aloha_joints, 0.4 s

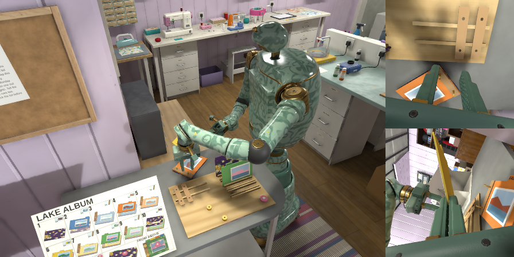R joints 13 15 -58 111 -61 -33 -34, 429 61 128, 83 54 10, 36 -38 -85, 1. L joints 81 46 -74 87 116 -112 -11, 539 282 136, 3 -4 -100, 100 7 2, 32. Torso joints 342. Base. Camera 566 1094 936, -7 -81 -59, -99 13 -7
[1.416, 0.808, -1.291, 1.521, 2.025, -1.950, -0.186, 0.29, 0.223, 0.268, -1.016, 1.938, -1.059, -0.571, -0.599, 0.01, 0.342, 0.000, 0.000, 0.000]

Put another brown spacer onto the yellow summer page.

[1.321, 0.771, -1.288, 1.328, 1.908, -1.850, -0.248, 0.29, 0.145, 0.143, -0.974, 1.910, -0.710, -0.688, -0.620, 0.00, 0.342, 0.000, 0.000, 0.001]
